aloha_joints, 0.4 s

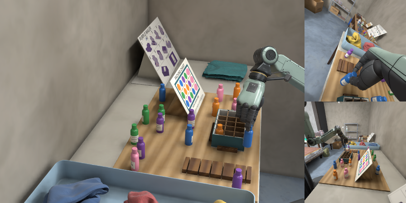R joints 26 0 120 34 -96 -49, 499 -65 164, 5 3 -100, 83 56 5, 4, tips 19 40 148, 21 73 150, 8 53 80, -13 49 72. Torso joints 718. Base. Camera 1314 937 908, -35 -82 -46, -92 39 0
[0.457, 0.005, 2.100, 0.593, -1.679, -0.852, 0.04, 0.019, 0.040, 0.148, 0.021, 0.073, 0.150, 0.008, 0.053, 0.080, -0.013, 0.049, 0.072, 0.718, 0.000, 0.000, 0.000]

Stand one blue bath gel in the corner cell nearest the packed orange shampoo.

[0.595, 0.096, 2.132, 0.669, -1.851, -0.869, 0.00, 0.020, 0.051, 0.145, 0.022, 0.062, 0.146, 0.008, 0.054, 0.075, -0.013, 0.051, 0.068, 0.718, 0.000, 0.000, 0.000]
